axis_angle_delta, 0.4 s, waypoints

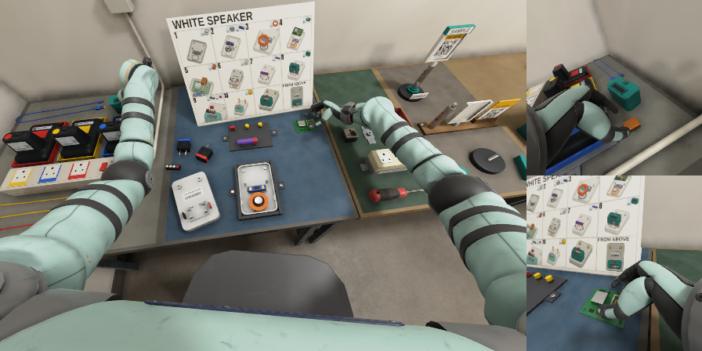R 632 -112 25, -16 76 -63, 98 21 0, 24, tips 12 14 104, 12 64 105, 5 36 63. L 649 477 48, 45 9 -89, 20 -98 0, 18, tips 13 -18 104, 13 -61 105, 5 -37 62. Base. Head 4 54. Camera 135 5 539, 46 4 -88, 7 -100 -1

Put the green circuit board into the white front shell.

right position: -0.3 1.2 -1.1; rotation: -0.06 -0.68 -0.73 0.6; gripper: 2.4; thumb: 0.0 0.0 0.0; index: 0.0 0.0 0.0; middle: 0.1 0.0 0.0
left position: 0.0 0.0 0.0; thumb: 0.0 0.0 0.0; index: 0.0 0.1 0.0; middle: 0.0 0.0 0.0
base: 0.0 0.0 0.0
